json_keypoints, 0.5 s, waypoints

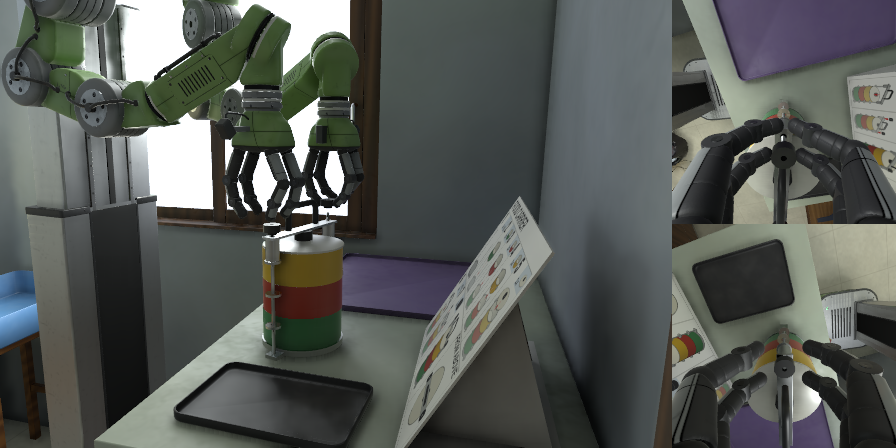R 456 -194 254, -1 0 -100, -99 13 1, 38, tips 19 -27 147, 18 27 147, -18 27 147, -18 -27 146. L 484 7 248, 0 0 -100, 99 -13 0, 3, tips 18 11 144, 18 -8 142, -18 -19 146, -18 20 146. Base. Camera 878 -874 384, -40 90 -19, 91 40 1
{"right": {"points": [457.0, -194.1, 374.4, 485.0, -197.6, 254.3, 427.6, -190.1, 254.6], "thumb": [18.7, -27.0, 146.8], "index": [18.4, 27.0, 146.9], "middle": [-18.4, 27.1, 146.5], "ring": [-18.4, -26.8, 146.3]}, "left": {"points": [484.1, 7.2, 367.8, 495.5, 5.8, 247.8, 472.3, 8.8, 247.8], "thumb": [18.2, 10.9, 143.8], "index": [18.4, -8.4, 142.1], "middle": [-18.4, -19.2, 146.2], "ring": [-18.4, 19.7, 146.1]}, "base": [0.0, 0.0, 0.000]}

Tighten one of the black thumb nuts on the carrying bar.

{"right": {"points": [457.4, -193.3, 366.5, 480.8, -196.2, 246.3, 432.5, -189.8, 246.6], "thumb": [18.7, -22.0, 146.2], "index": [18.4, 20.9, 146.3], "middle": [-18.4, 21.5, 146.0], "ring": [-18.4, -22.6, 146.3]}, "left": {"points": [483.8, 10.9, 362.6, 495.1, 9.5, 242.6, 472.1, 12.5, 242.6], "thumb": [18.1, 11.6, 143.2], "index": [18.4, -8.1, 142.1], "middle": [-18.4, -7.7, 142.3], "ring": [-18.4, 8.0, 142.2]}}
